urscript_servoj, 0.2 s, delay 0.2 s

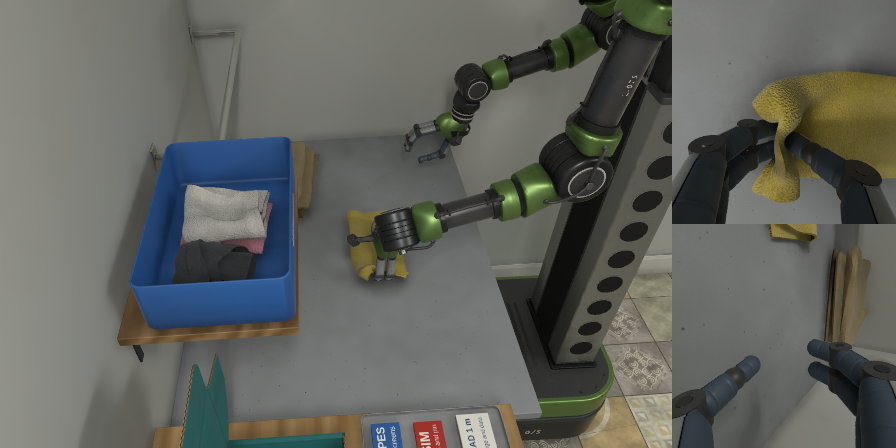R joints -8 -37 113 -1 -67 7, 337 -201 87, 76 1 -64, 64 1 76, 43, tips 0 -31 146, 12 30 147, -12 30 147. L joints 6 1 78 47 -84 75, 466 167 33, 7 -11 -99, 0 -99 11, 3, tips 0 9 142, 12 -12 145, -12 -11 145. Torso joints 722. Base. Camera 574 1041 1001, -1 -73 -68, -100 4 -3
servoj([-0.1372, -0.6371, 1.9783, -0.0227, -1.1698, 0.1303]) # right
rq_move(167) # right
set_thumb([0.000, -0.031, 0.146]) # right
set_index([0.012, 0.030, 0.147]) # right
set_middle([-0.012, 0.030, 0.147]) # right
servoj([0.1103, 0.0164, 1.3605, 0.8187, -1.4632, 1.3114]) # left
rq_move(249) # left
set_thumb([0.000, 0.009, 0.142]) # left
set_index([0.012, -0.012, 0.145]) # left
set_middle([-0.012, -0.011, 0.145]) # left
set_torso([0.722])
set_base([0.000, 0.000, 0.0000])

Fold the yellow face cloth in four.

set_thumb([0.000, -0.030, 0.146]) # right
servoj([-0.0242, -0.0191, 1.5043, 0.6874, -1.4260, 1.4857]) # left
rq_move(255) # left
set_thumb([0.000, -0.006, 0.134]) # left
set_index([0.012, 0.003, 0.139]) # left
set_middle([-0.012, 0.002, 0.139]) # left
set_base([0.000, 0.000, -0.0001])
